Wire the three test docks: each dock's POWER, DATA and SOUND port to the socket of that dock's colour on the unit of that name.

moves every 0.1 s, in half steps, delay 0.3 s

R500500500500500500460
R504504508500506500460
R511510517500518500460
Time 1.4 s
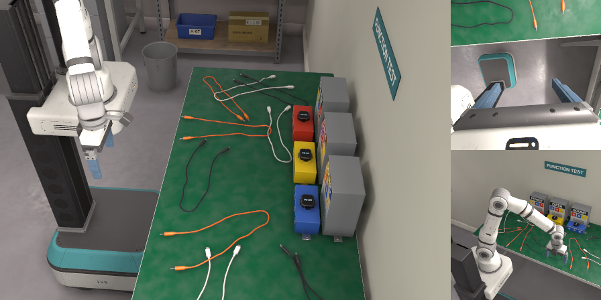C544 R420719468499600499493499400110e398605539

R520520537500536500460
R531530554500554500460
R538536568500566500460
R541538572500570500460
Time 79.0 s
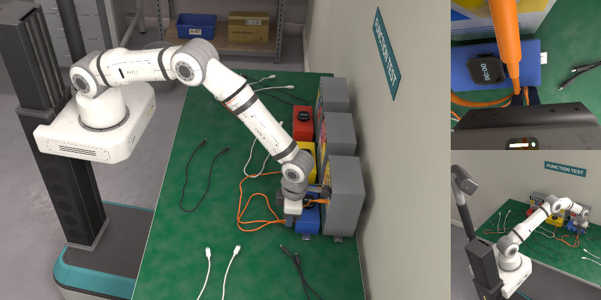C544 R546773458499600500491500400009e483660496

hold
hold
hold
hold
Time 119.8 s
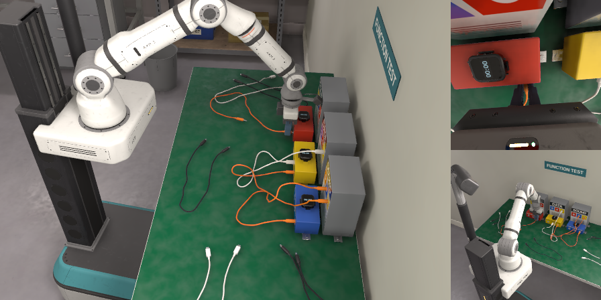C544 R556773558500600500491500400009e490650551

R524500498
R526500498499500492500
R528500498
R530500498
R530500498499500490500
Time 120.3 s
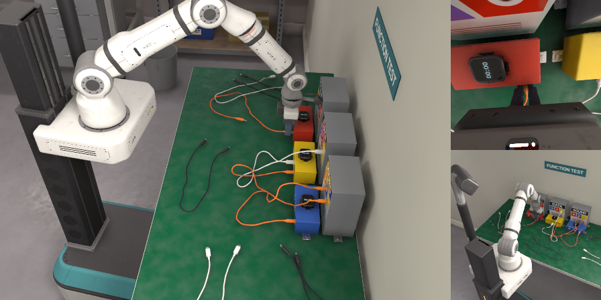C544 R556773558500600500491500400009e490650551

R528500498
R518498499502500494500
R508498499502500498500
R502498500
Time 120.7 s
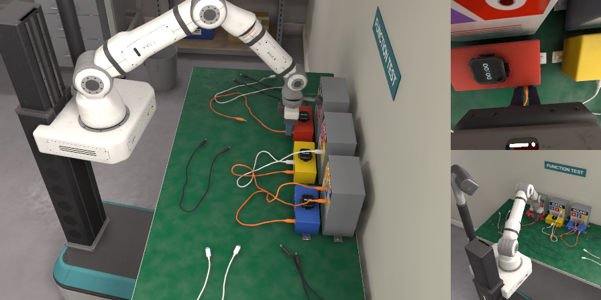C544 R557773558501600499491499400009e490650551

R498498500
hold
R498498500500500500500
hold
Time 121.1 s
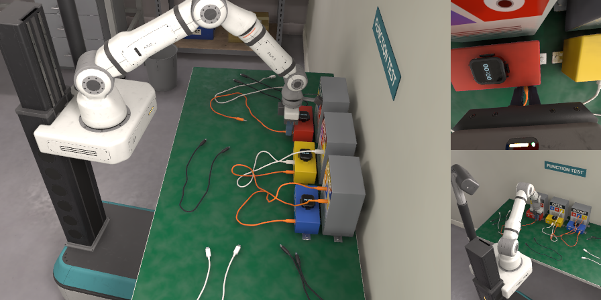C544 R557773558501600500491500400009e490649551

hold
R498498500500500502516
hold
hold
hold
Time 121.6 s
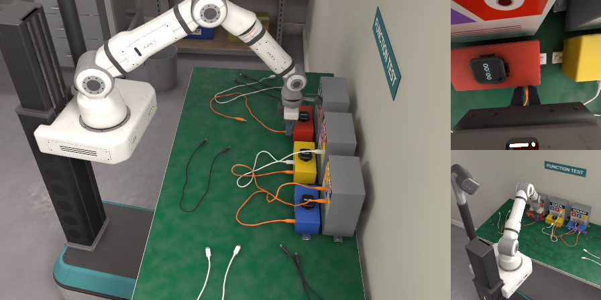C544 R557773558501600500491500400009e490650551

hold
hold
hold
hold
R500502500500500500493
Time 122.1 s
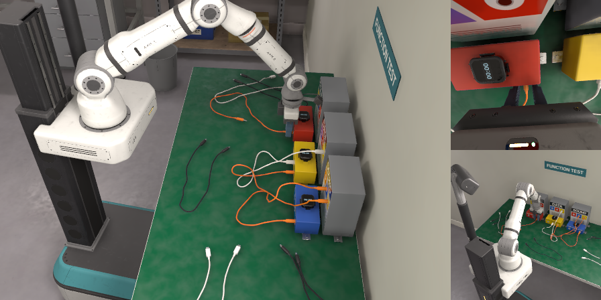C544 R556772558501600500491500400025e490650551

R500504500500500500475
R500504500
hold
hold
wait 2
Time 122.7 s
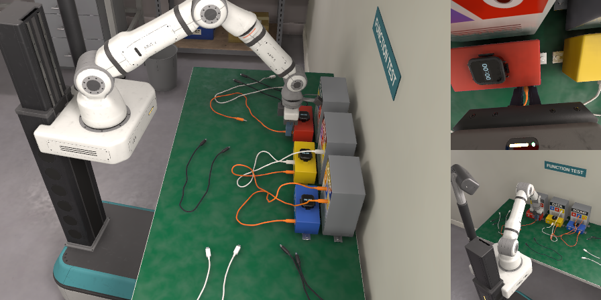C544 R557773558501600500491500400009e490650551

R504500500500500498500
R510500499
R514500499500500496500
R518500499
R522500497
R526502496500500494500
R528502496
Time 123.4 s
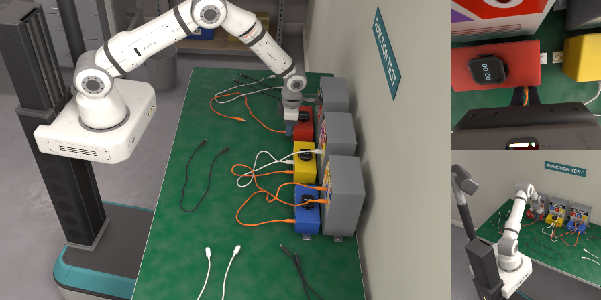C544 R557773558501600500491500400009e490651551

R526502496499500492500
R516500499500500494500
R506500500500500498500
R502500500500500500500
